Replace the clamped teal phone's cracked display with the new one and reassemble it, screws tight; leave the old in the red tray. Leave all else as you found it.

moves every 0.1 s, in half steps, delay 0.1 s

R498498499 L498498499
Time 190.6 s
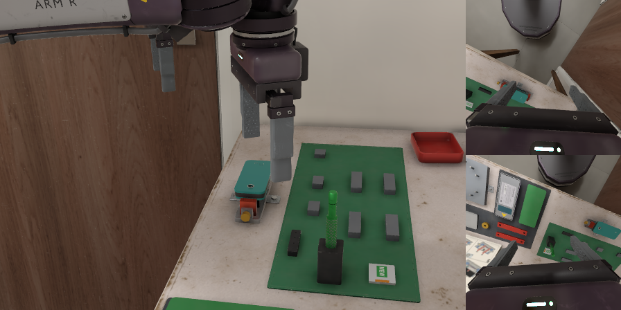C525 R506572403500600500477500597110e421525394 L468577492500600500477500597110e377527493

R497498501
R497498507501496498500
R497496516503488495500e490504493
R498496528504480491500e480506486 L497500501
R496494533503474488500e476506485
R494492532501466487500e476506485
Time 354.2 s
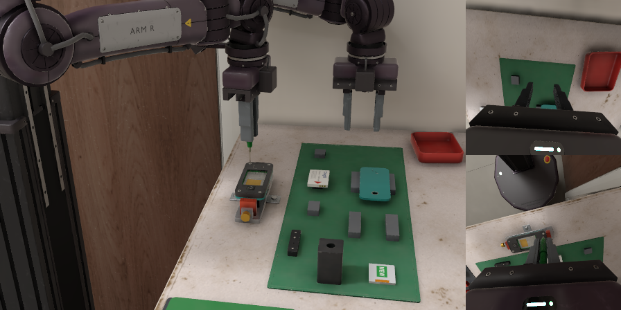C525 R503601484500600500513500599013e436541423 L556610509500600500598500480042e476539537

R496504498500380500500
R498504498500380500500
R498504498500382500500
R496504498500380498500
R496504498500380498500e524498508
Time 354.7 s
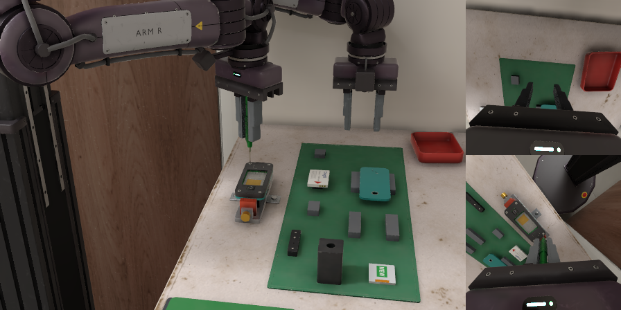C525 R503601484500600500417500555013e437541424 L556610509500600500598500480042e476539537

R498504498498380500500
R498504498498382500500
R498504498500380500500
R498504498500380500500
R496504498500380500500e524496502
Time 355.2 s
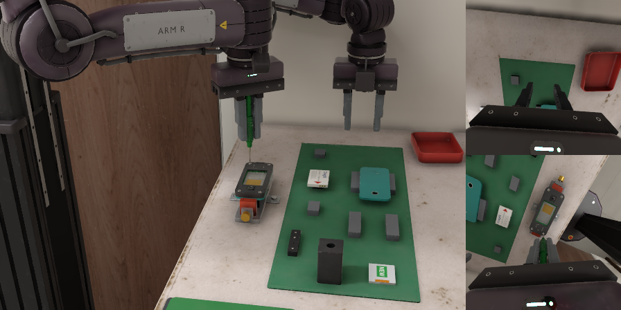C525 R503601484500600500415500448013e445541427 L556610509500600500598500480042e476539537

R496504498500382500500e510498498
R496504498500380500500e506500496
R496504498500380500500e506500496
R496504498500380500500e504500496
R496504496500380500500e502500498
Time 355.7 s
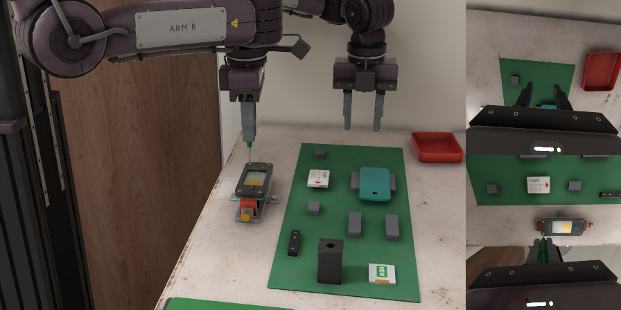C525 R503601484500600500510500400013e446540427 L556610509500600500598500480042e476539537

R498504496500380500500e504500500
R498504496500380502500e502498500
R498504498500392500500e508498500
R498500498498448500500
R498496498500514500500
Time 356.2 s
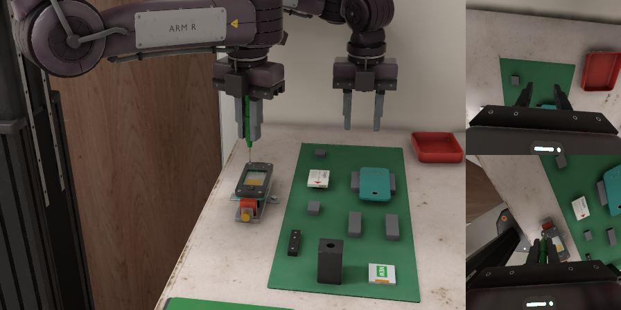C525 R503601484500600500590500457013e446541428 L556610509500600500598500480042e476539537

R498496498500568500500
R498496500500602500500
R498496500500616498500
R498498498500616498500
R498498498500616500500
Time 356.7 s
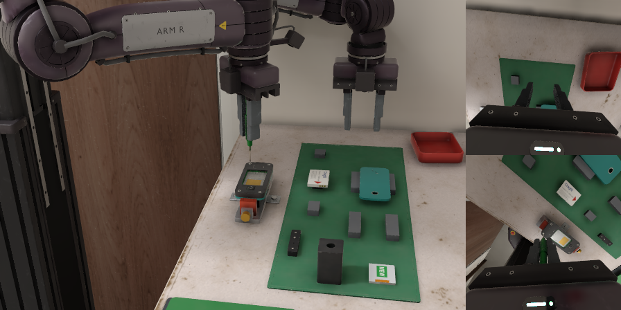C525 R503601484500600500532500405013e440541426 L556610509500600500598500480042e475539537

R498500500500616500500
R498500500500616498500
R498498498500618500500
R498498498500618500500
R498500500500618500500
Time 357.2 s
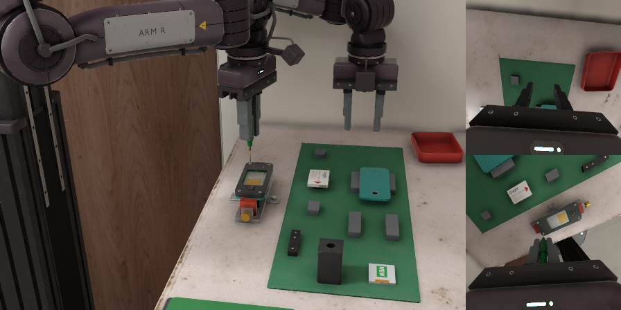C525 R503600484500600500428500430013e436542424 L556610509500600500598500480042e476539537

R498500498500616500500
R498498498500616500500
R498498500498618500500
R498498500498618500500
R498498498500618500500
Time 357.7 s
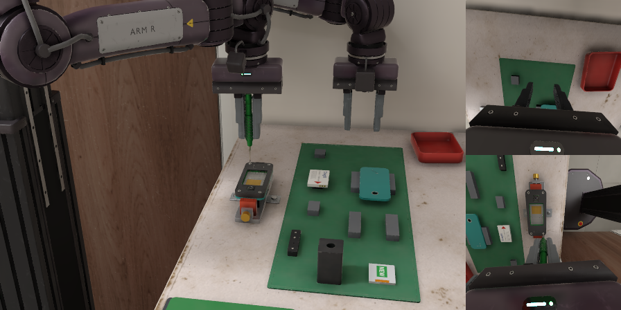C525 R503601484500600500406500534013e436542423 L556610509500600500598500480042e476539537

R498500498500616498500
R498500498500616498500
R498498498500618500500
R500498500500618500500
R498498500500618500500e516496526
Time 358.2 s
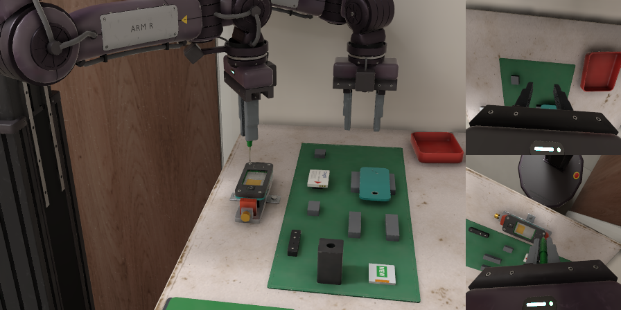C525 R503601484500600500490500600013e438541425 L556610509500600500598500480042e476539537

R498500498500618500500
R498498500500616500500
R498498498500616500500
R498498498500618500500e510498516
R498498498498618500500e506500506
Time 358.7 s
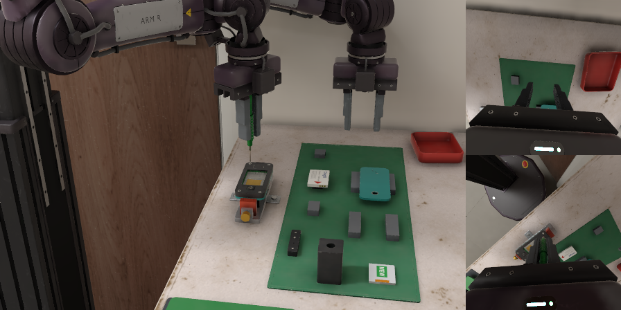C525 R503601484500600500586500551013e442540432 L556610509500600500598500480042e476539537

R498500498500616500500e502500502
R498500498500618500500e498500502
R496498498500618500500e500500502
R498498498500618498500e498500500
R496498500500614498500e498500502
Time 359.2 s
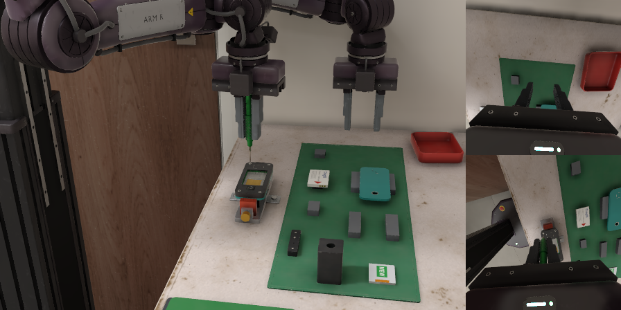C525 R503601484500600500584500445013e442540432 L556610509500600500598500480042e476539537

R496500498500600500500e498500506
R498504498500580500500e496500512
R498504498500546500500
R498500500500516500500
hold
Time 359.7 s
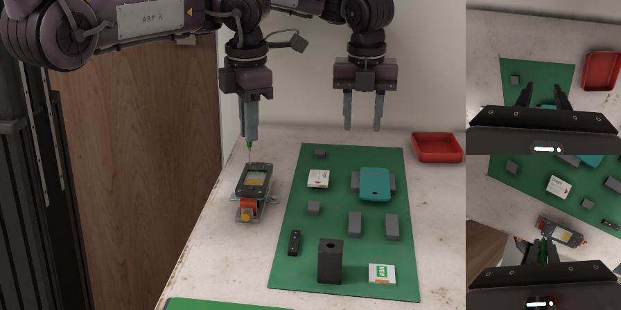C525 R503601484500600500528500404013e442540433 L556610509500600500598500480042e476539537

hold
R498500498500448500500
R498500498500398500500
R498502498502382500500
R496502498502380500500
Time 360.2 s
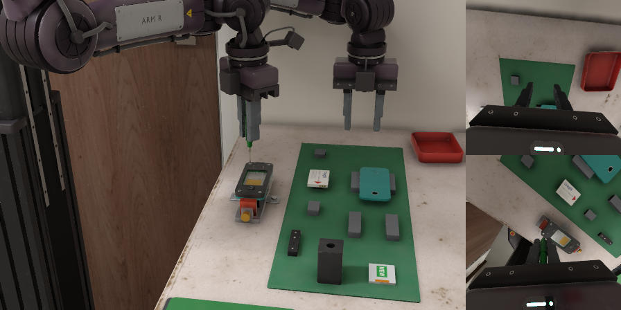C525 R503601484500600500568500427013e440541429 L556610509500600500598500480042e476539537

R496504496500380500500
R496504496500380500500
R496504496500380500500
R498504498500380500500
R498504498500380500500
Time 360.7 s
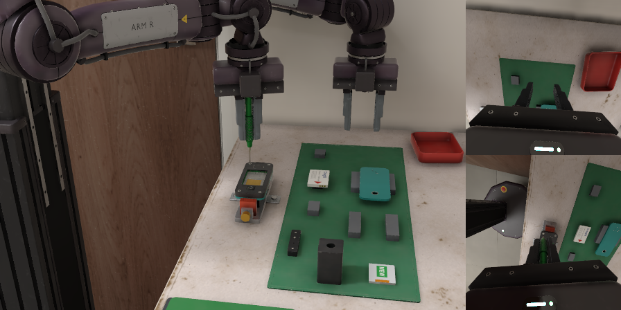C525 R503601484500600500595500530013e437541424 L556610509500600500598500480042e476539537

R498504496500380500500
R498504498500378500500
R498504498500380500500
R496504498500380500500
R496504498500380498500
